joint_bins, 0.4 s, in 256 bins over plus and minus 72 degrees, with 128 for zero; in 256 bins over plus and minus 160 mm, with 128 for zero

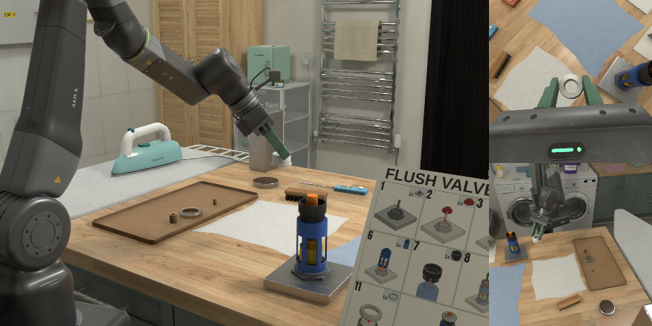R joints 16 27 94 -42 39 -106, 553 -289 1087, 29 -52 -80, -88 -48 -1, 39. Torso joints 472. Base. Camera -639 -662 1395, 90 35 -26, 36 -93 -1

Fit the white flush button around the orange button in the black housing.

143 120 135 129 127 124 85 128 128 128 128
